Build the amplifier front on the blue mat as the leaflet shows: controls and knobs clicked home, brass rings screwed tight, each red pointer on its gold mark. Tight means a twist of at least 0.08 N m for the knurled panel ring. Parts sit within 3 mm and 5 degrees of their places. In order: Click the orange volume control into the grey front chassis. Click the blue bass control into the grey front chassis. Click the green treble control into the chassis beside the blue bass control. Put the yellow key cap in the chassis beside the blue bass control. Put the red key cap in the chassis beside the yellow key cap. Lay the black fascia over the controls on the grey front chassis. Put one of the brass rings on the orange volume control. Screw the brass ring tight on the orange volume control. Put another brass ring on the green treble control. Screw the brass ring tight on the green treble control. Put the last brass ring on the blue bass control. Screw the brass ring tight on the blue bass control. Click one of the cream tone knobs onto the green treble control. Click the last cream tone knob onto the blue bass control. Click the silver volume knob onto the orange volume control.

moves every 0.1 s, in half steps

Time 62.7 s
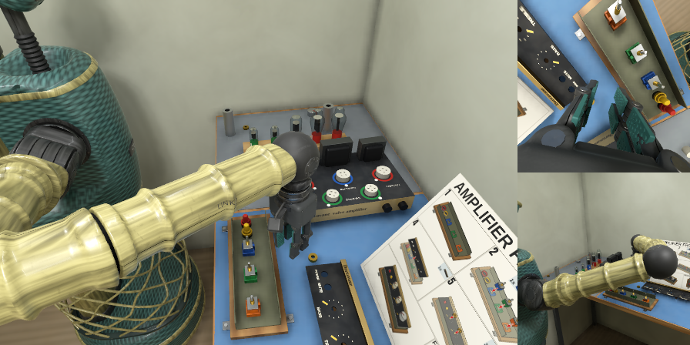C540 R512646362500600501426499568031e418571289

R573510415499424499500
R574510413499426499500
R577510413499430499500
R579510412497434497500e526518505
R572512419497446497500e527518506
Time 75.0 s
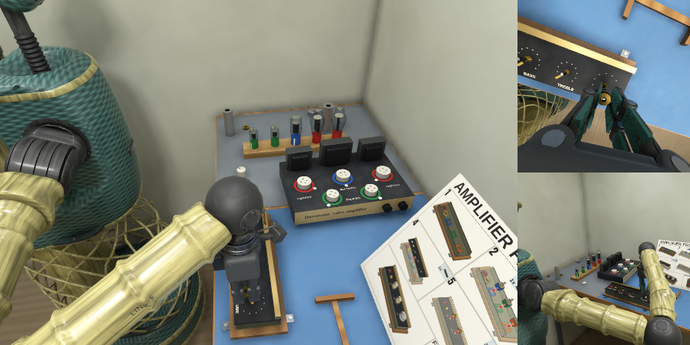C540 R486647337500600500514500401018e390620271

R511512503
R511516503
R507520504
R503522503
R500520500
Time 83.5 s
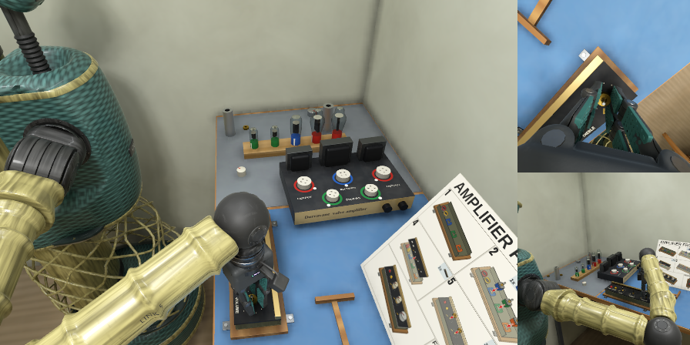C540 R488655337500600501411501454018e390620271

R499498501499602501500
R499498501499602501500
R499498501500602500500
R499498501500602500500
R499498501499602501500
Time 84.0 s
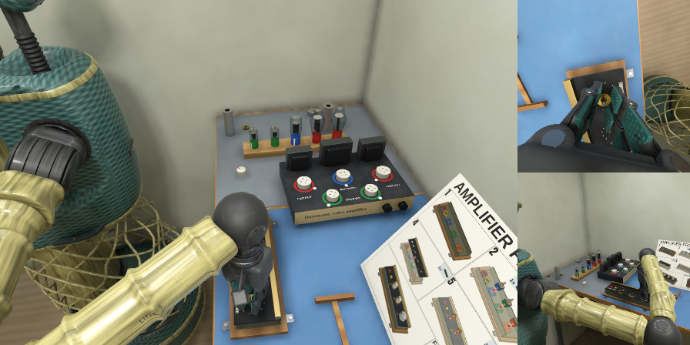C540 R488655337501600501408500539018e390620271

R499500501499602501500
R499500501499602501500
R499500501499600501500
R499500501499600501500
R499500501500602500500
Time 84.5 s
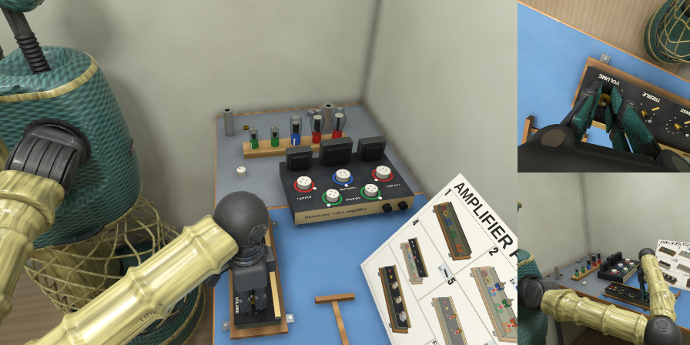C540 R488655337501600500490500600018e390619271

R499500501500602500500
R500500500499602501500
R500500500500602503500
R499500501500602500500
R499500501500602500500
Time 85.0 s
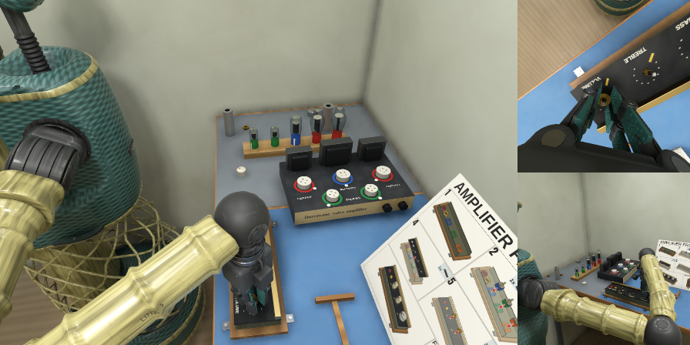C540 R488655337500600500577500563018e390619271

R499500501500600500500
R499500501499600501500
R499500501500604500500
R499500501500586500500
R499500501501544501500
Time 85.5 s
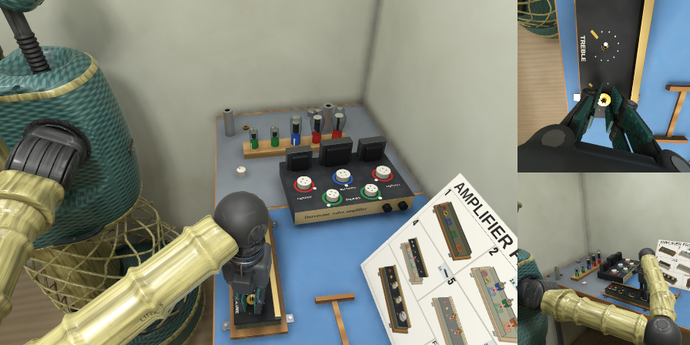C540 R488655337500600500597500476018e390619271

hold
R499500501500502500500
hold
hold
R499500501500500500510
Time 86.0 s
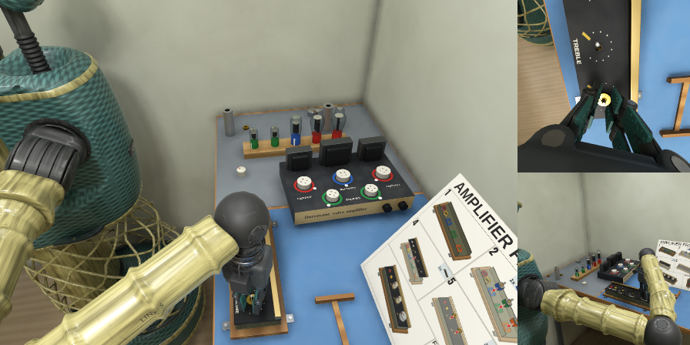C540 R488655337500600500596500471018e390619271

R499500501500500500509
hold
R500498500
R500498500500484500500
R499498501500444500500
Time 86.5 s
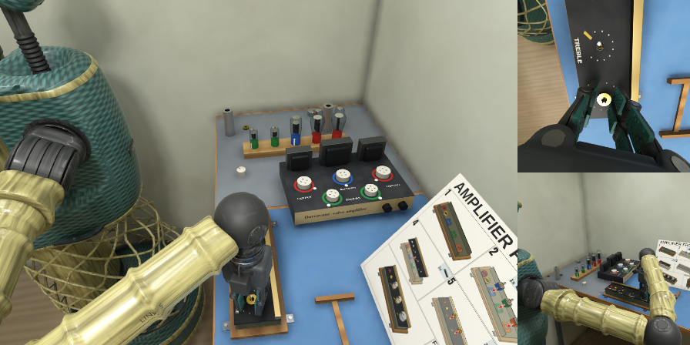C540 R488655337500600500597500476027e390620271

R499498501500412500500
R501498501500400500500
R501500501500398500500
R499500501500400500500
R499498501500398500500
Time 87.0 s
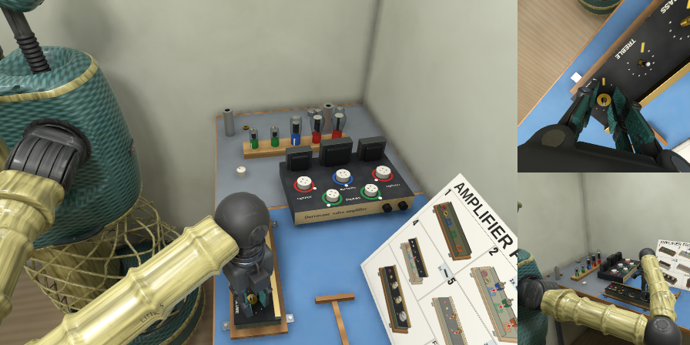C540 R488655337500600500578500562027e390619271

R499498501500398500500
R500498503500398500500
R500500500500398500500
R500500500500400500500
R499498501500400500500
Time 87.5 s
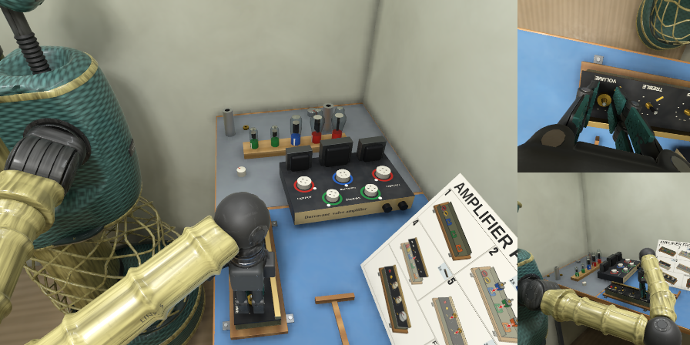C540 R488655337500600500493500600027e390619271

R500498503499398499500
R500498503500398500500
R499500501500400500500
R500500500500400500500
R500498500500400500500
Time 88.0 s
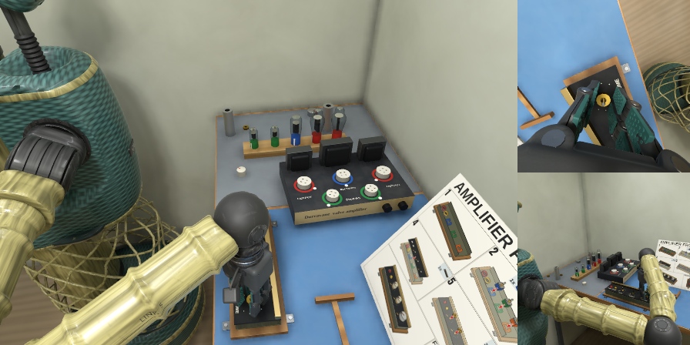C540 R488655337500600500419500558027e390619271

R499498501500398500500
R499498501500398500500
R499498501500398500500
R501500501500400500500
R501500501500400500500
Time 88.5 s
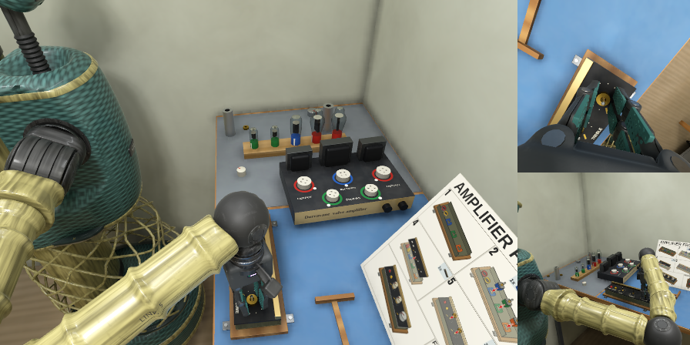C540 R488655337500600500406500465027e390619271

R499498501500400500500
R499498501500400500500
R499498501500400500500
R499500501501398501500
R499500501501402501500
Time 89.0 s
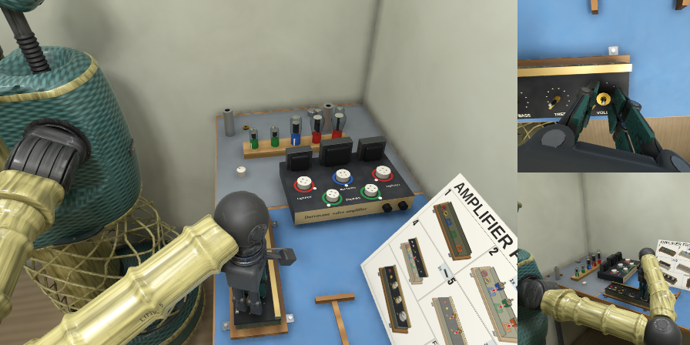C540 R488655337500600500485500401027e390619271

R501498501500436500500
R501498501500474500473
hold
hold
hold
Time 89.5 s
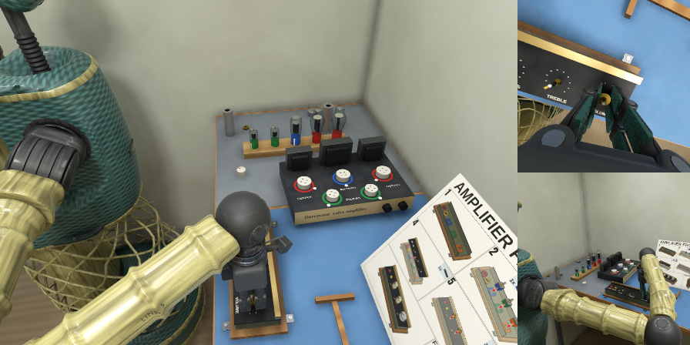C540 R488655337499600500515500401018e390619271

R499500501500504500500
R499500501500538500500
R499500501500580500500
R499500501500598500500
R499500501499602499500
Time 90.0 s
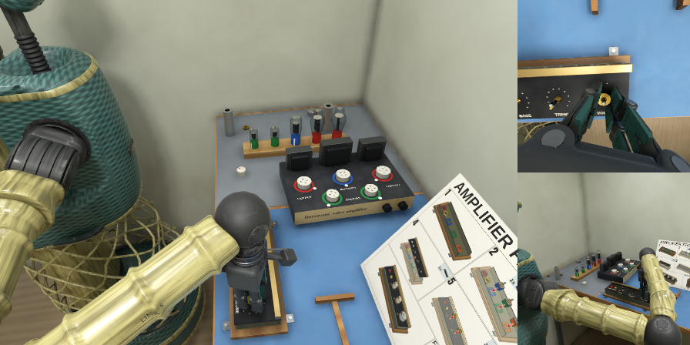C540 R488655337500600501466500406018e390619271

R499500501499602499500
R499500501500602500500
R499500501500602500500
R499500501500602500500
R499500501499600501500
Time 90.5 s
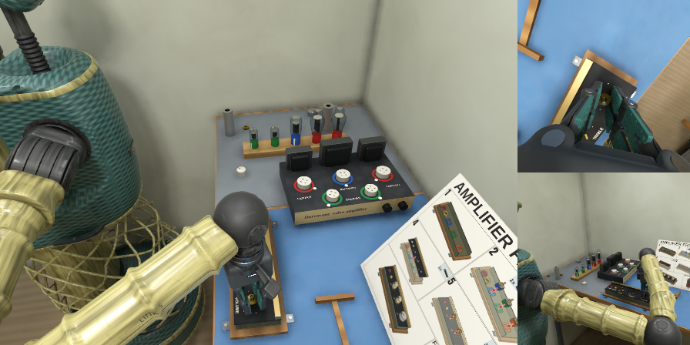C540 R488655337501600501403501476018e390620271

R499500501499602501500
R499500501500602500500
R499500501500602500500
R499500501499600501500
R499500501499602501500
